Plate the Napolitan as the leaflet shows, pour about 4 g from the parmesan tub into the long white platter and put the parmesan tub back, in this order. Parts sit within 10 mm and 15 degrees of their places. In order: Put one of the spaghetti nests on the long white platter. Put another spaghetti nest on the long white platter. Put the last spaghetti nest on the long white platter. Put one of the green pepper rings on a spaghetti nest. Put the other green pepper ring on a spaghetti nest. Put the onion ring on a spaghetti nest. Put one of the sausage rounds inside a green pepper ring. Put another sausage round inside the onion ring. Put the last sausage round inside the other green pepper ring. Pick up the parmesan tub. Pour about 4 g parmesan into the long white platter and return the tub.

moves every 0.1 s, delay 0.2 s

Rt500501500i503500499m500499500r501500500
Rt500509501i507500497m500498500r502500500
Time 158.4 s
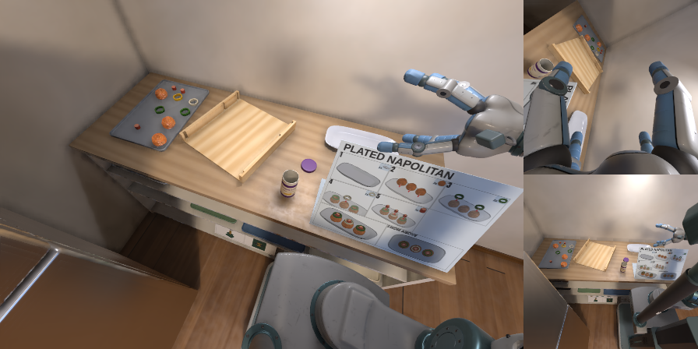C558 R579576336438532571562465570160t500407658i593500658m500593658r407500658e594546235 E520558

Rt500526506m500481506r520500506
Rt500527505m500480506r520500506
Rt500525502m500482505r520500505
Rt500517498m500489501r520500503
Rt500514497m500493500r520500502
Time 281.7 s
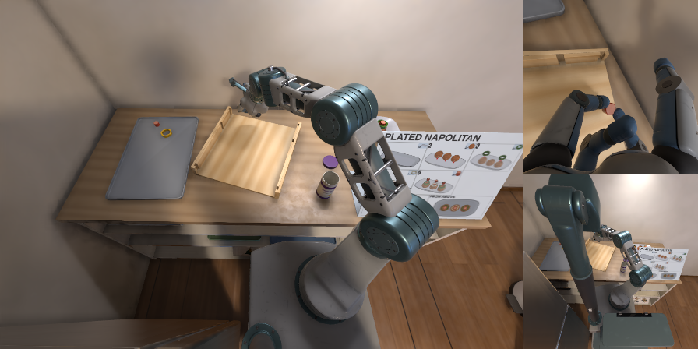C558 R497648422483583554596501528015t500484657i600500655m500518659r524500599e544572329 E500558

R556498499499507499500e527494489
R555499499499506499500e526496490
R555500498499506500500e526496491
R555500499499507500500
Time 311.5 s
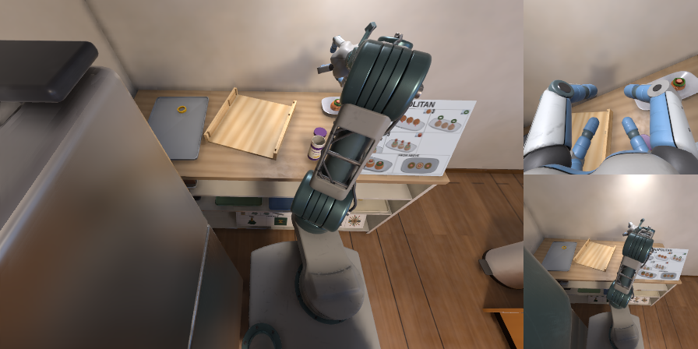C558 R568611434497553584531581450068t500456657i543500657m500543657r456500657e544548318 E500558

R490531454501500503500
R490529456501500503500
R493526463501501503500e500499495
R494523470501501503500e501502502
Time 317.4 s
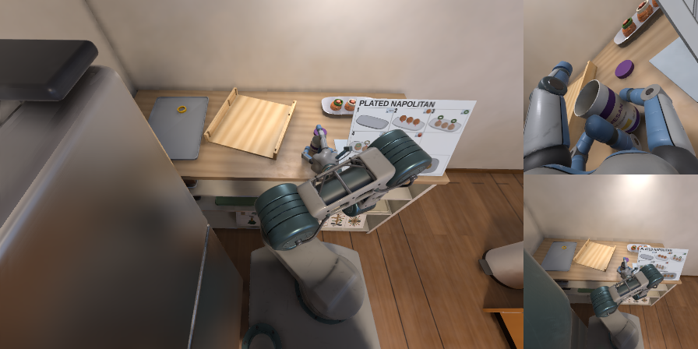C558 R559676393492537592503593463051t500407657i533500658m500477599r467500658e572592317 E500558

hold
R500497500
R499484504499500498500
R498471511499501495500
R495470526499502490500
R494476542498503486500
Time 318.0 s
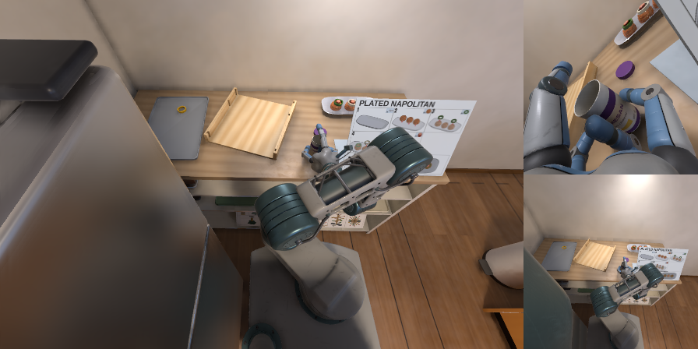C558 R559671395493538592505592462051t500407657i533500658m500477599r467500658e568584319 E500558

R494480551498503483500e451468533
R496482553498503482500
R499484554499504482500
R505486555499504482500e456491521
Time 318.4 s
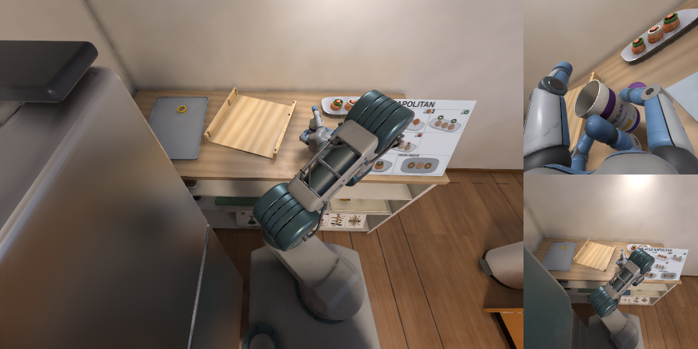C558 R557663413504541591523588459051t500407658i533500658m500477599r467500658e550572332 E500558

R508485555499504482500
R511485553499505483500
R516486553499505483500
R520488551498505483500
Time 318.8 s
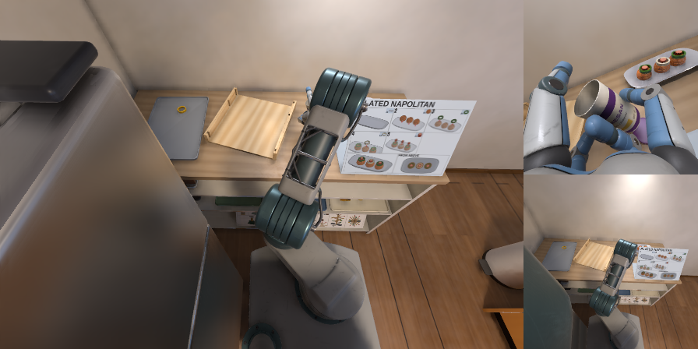C558 R559655437518539590543579457051t500407658i533500658m500477599r467500658e535571342 E500558

R525489548498504484500
R529489545499504485500
R537491540499503486500
R542492535499502488500
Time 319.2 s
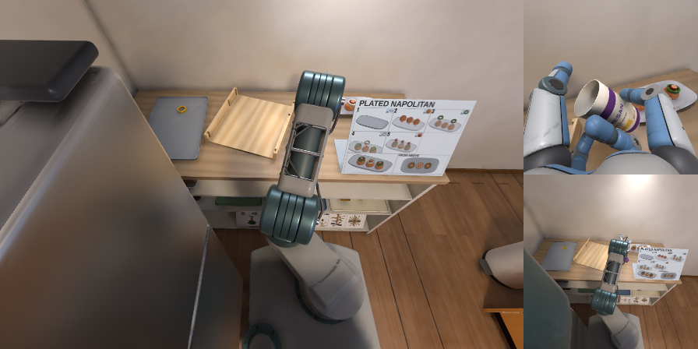C558 R569650458532535588558566452051t500407658i533500658m500477599r467500658e533580352 E500558

R548492528499502491500
R552493522499502493500
R555494515500501494500
R552496510500501494500
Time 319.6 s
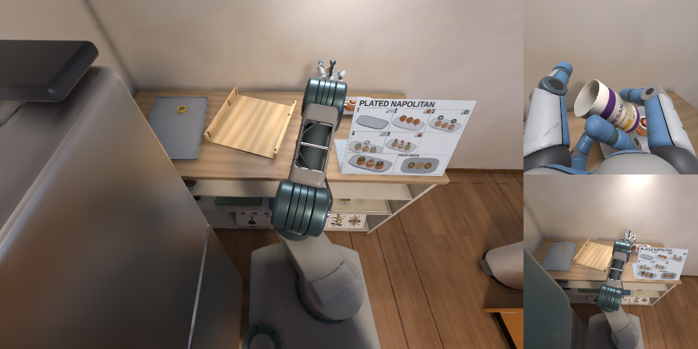C558 R587646473540531586566556449051t500407658i533500658m500477599r467500658e543589359 E500558

R534501505500501489500
R512505502499501484500
R498508501499501482500
R496508500499501481500
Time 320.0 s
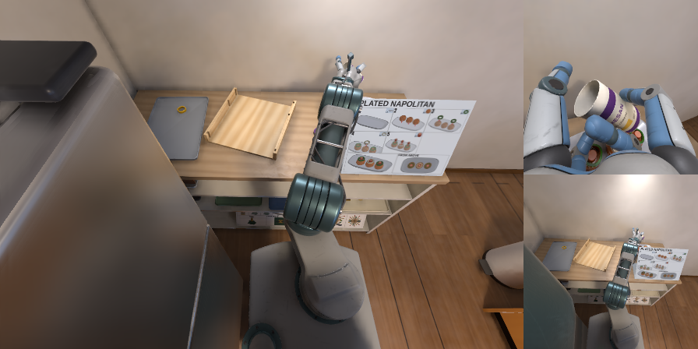C558 R605645476545526585572546448051t500407658i533500658m500477599r467500658e550595362 E500558

R496508500499501480500
R494508500499501480500
R494508500499501481500
R495507500500501482500
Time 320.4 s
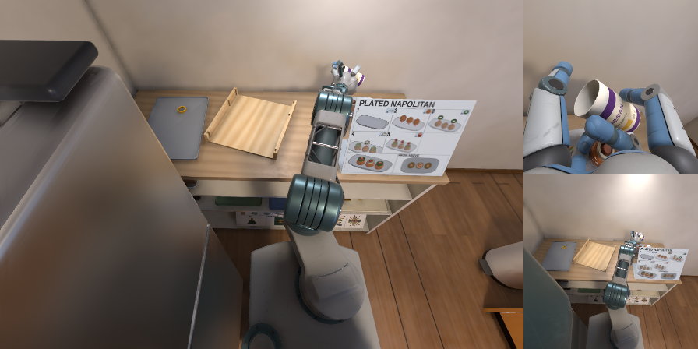C558 R603648477552514584581523446051t500407658i533500658m500477599r467500658e546604365 E500558

R495505500500501483500
R495504500500501485500
R497503500500501488500
R498502500500500491500
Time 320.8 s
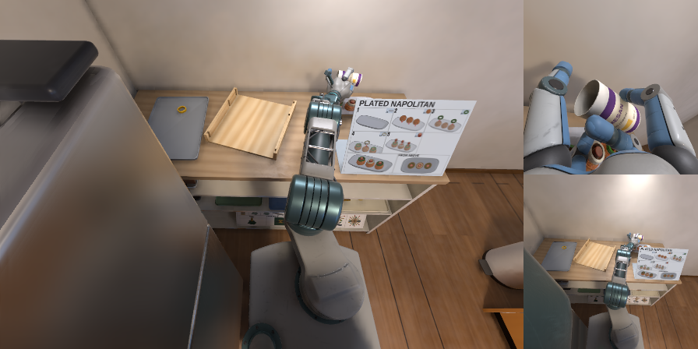C558 R601650477555500584584500445051t500407658i533500658m500477599r467500658e544613366 E500558

hold
hold
R500500499
hold
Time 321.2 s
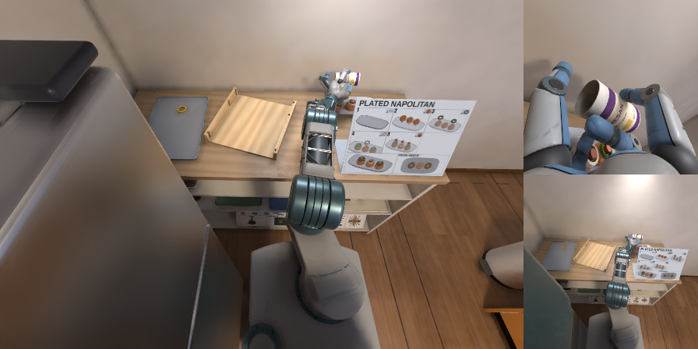C558 R600651477555495583583491445051t500407658i533500658m500477599r467500658e544617367 E500558

hold
hold
hold
hold
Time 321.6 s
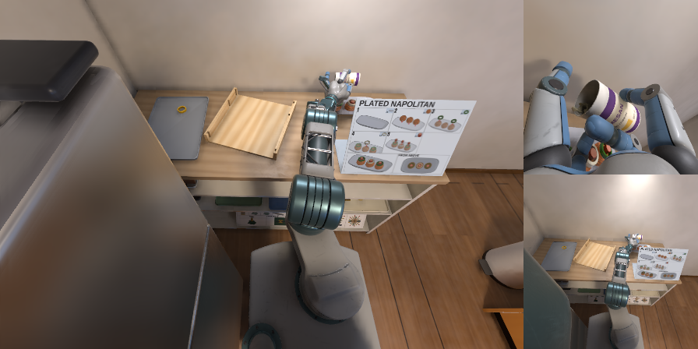C558 R600651477555495583583492445051t500407658i533500658m500477599r467500658e544617366 E500558

hold
hold
R500500500490501484500
R500500500482502472500
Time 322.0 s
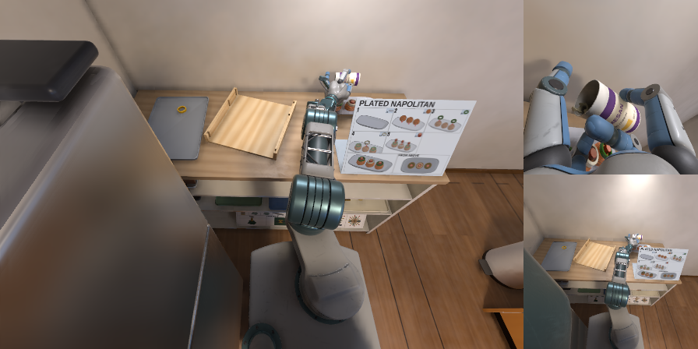C558 R600651477555495583583492445051t500407658i533500658m500477599r467500658e544617366 E500558

R501500500490501485500
R500499500503500504500
R500499500505500508500
R499500500502500504500
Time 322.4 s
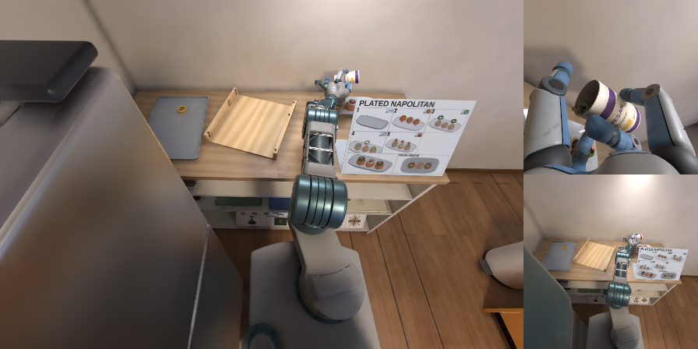C558 R600651477555494583577466447051t500407658i533500658m500477599r467500658e544616367 E500558

hold
hold
hold
hold
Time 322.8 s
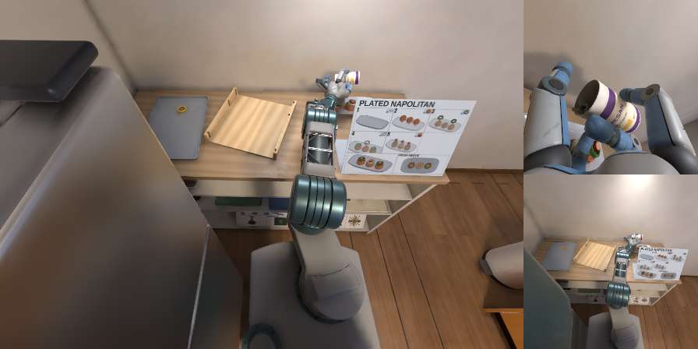C558 R600651477555495583579473446051t500407658i533500658m500477599r467500658e544616367 E500558

hold
R500500500493500489500
R500500500489501483500
R501500500502500503500
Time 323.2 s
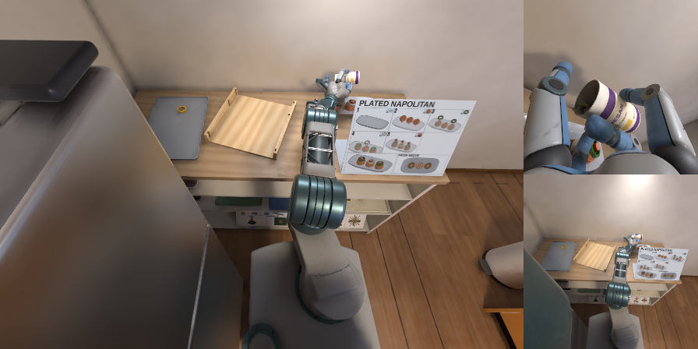C558 R600651477555495583579470446051t500407658i533500658m500477599r467500658e544616367 E500558

R500500500516498524500
R500499500509499514500
R500499500496501494500
R500500500493501490500
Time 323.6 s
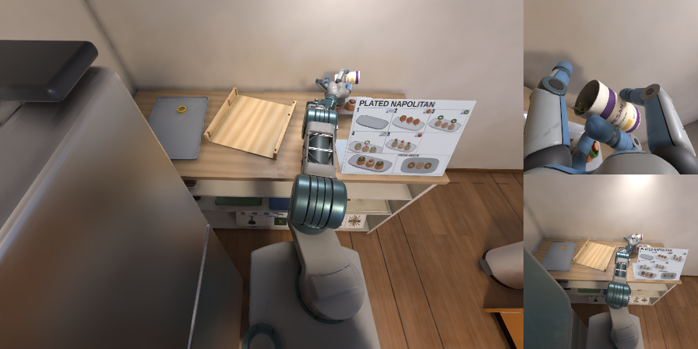C558 R600651477555494583581480445051t500407658i533500658m500477599r467500658e544616367 E500558

R500500500
hold
hold
hold
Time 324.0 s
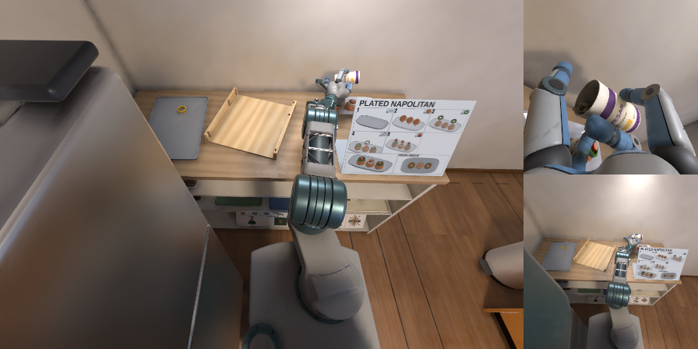C558 R600651477555495583578469446051t500407658i533500658m500477599r467500658e544616367 E500558

hold
R500500500492500487500
R500500500487501480500
R500500500502500502500
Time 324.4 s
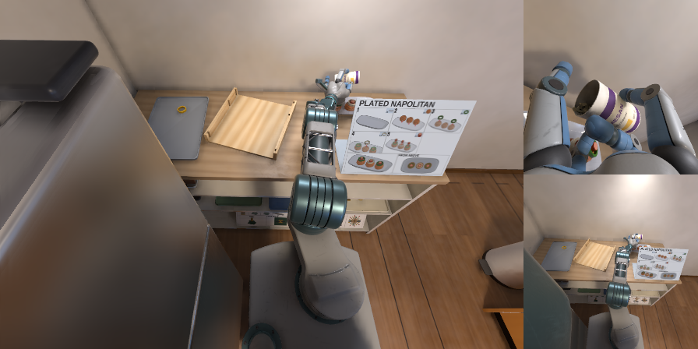C558 R600651477555495583578466446051t500407658i533500658m500477599r467500658e544616367 E500558

R499500500517498526500
R499500500511499518500
R501499500499500498500
R500500500496500493500
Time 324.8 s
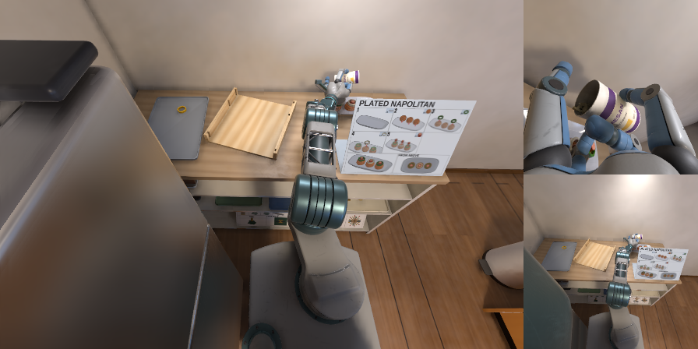C558 R600651477555495583580476446051t500407658i533500658m500477599r467500658e544616367 E500558

hold
R500499500499500499500
hold
hold
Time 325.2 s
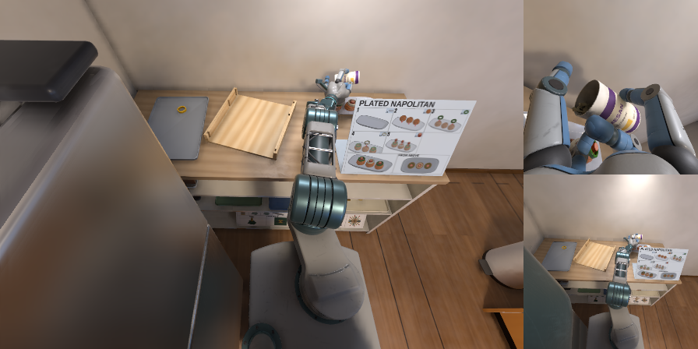C558 R600651477555494583579470446051t500407658i533500658m500477599r467500658e544616367 E500558

hold
hold
hold
R500500500490501485500
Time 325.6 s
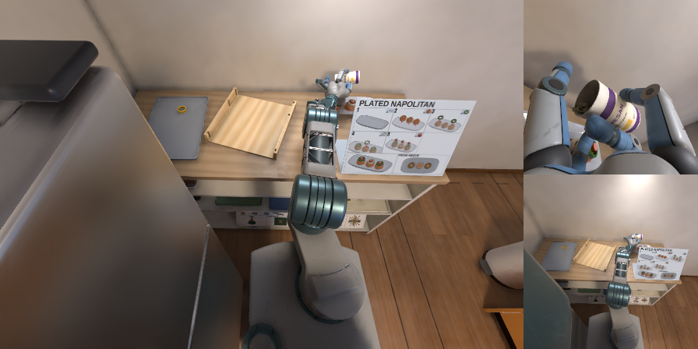C558 R600651477555495583579469446051t500407658i533500658m500477599r467500658e544616367 E500558

R500500500484502475500
R500500500499500498500
R499500500518498527500
R499499500519498529500
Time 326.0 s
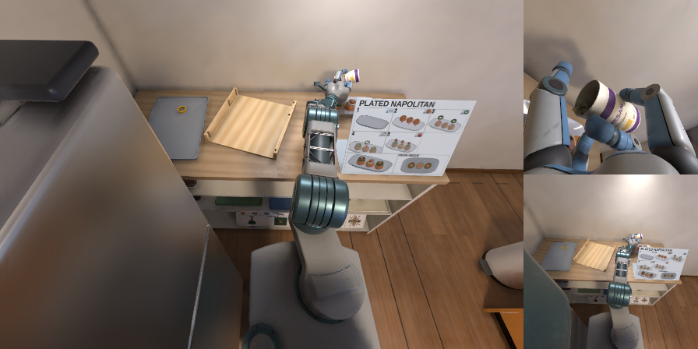C558 R600651477555495583570448450051t500407658i533500658m500477599r467500658e545616367 E500558

R500500500511499516500
R501500499499501499500
R499500500491501487500
R499499500493500488500
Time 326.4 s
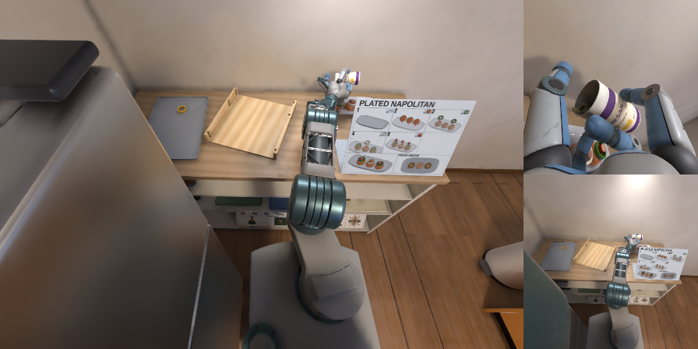C558 R600651477555494583582484445051t500407658i533500658m500477599r467500658e544617367 E500558

hold
R501500500
hold
hold
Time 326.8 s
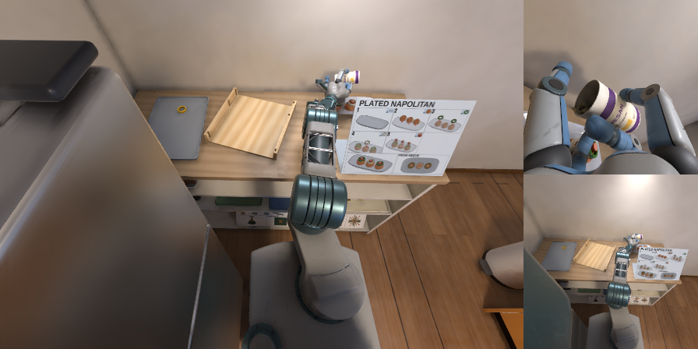C558 R600651477555494583578469446051t500407658i533500658m500477599r467500658e544616367 E500558

hold
hold
R500500500488502483500
R500500500480502471500
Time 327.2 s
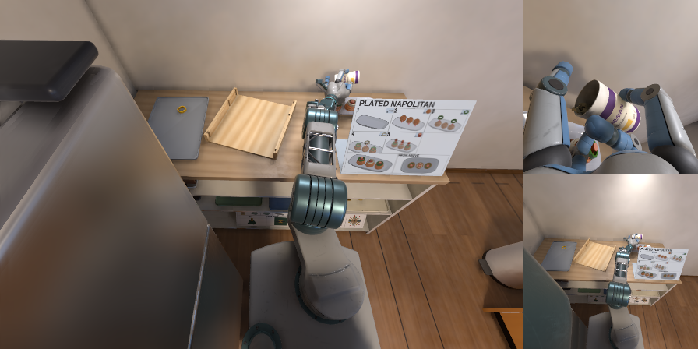C558 R600651477555494583579469446051t500407658i533500658m500477599r467500658e544616367 E500558

R500500500496500495500
R501499499517498526500
R499499500521498532500
R500500500514499521500
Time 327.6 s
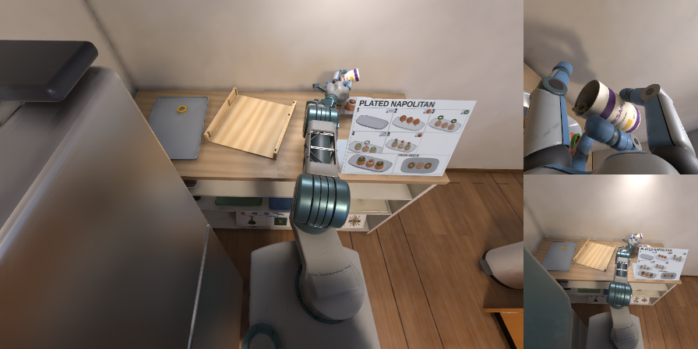C558 R600651477555495583573455449051t500407658i533500658m500477599r467500658e544615367 E500558

R500501500501500502500
R500500500492501488500
R499499500493501488500
hold
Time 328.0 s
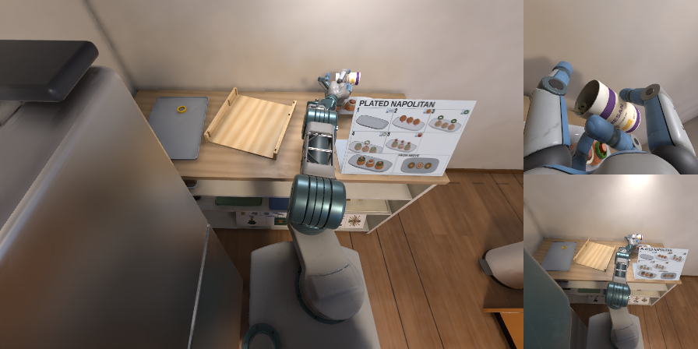C558 R600651477555495583581477445051t500407658i533500658m500477599r467500658e544616367 E500558

hold
hold
hold
hold
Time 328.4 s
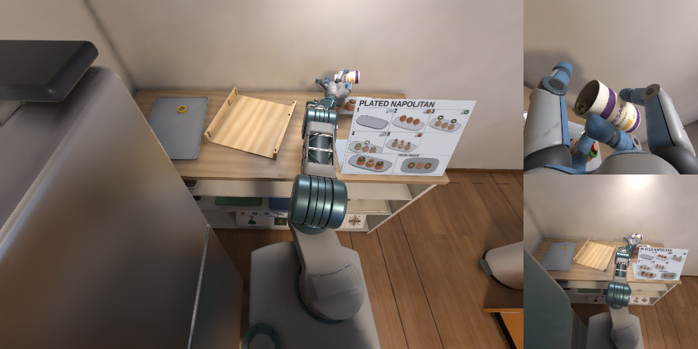C558 R600651477555494583578469446051t500407658i533500658m500477599r467500658e544616367 E500558

hold
R500500500494500491500
R500500500488501482500
R501500500486502479500
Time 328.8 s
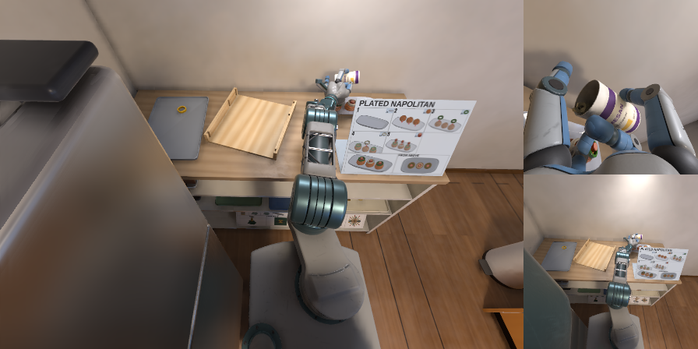C558 R600651477555494583578467446051t500407658i533500658m500477599r467500658e544616367 E500558

R500500500489501484500
R500500500504499507500
R500499500520498530500
R499500500522498532500
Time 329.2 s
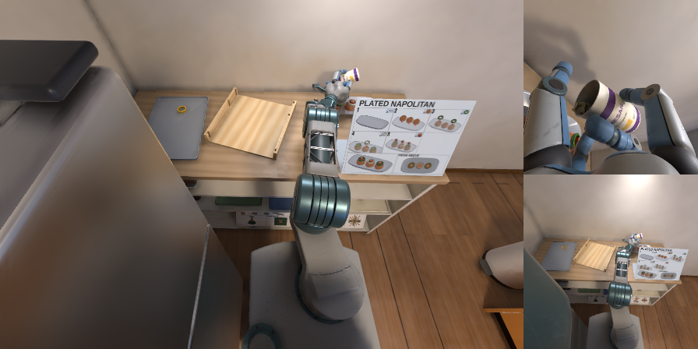C558 R600651477555495583566442452051t500407658i533500658m500477599r467500658e545615367 E500558

R500500500514499521500
R501500500501500503500
R500500499492501488500
R499500500493501488500
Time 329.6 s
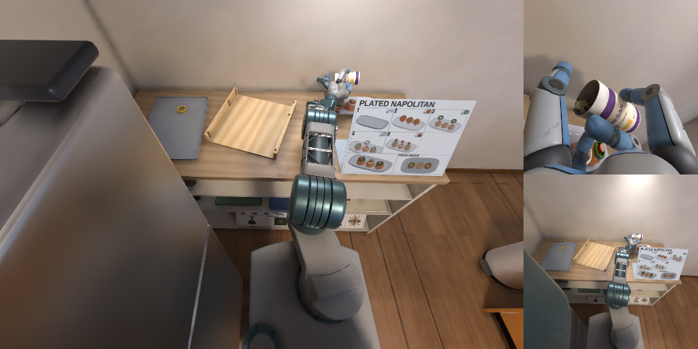C558 R600651477555495583582483445051t500407658i533500658m500477599r467500658e544616367 E500558

hold
hold
hold
hold
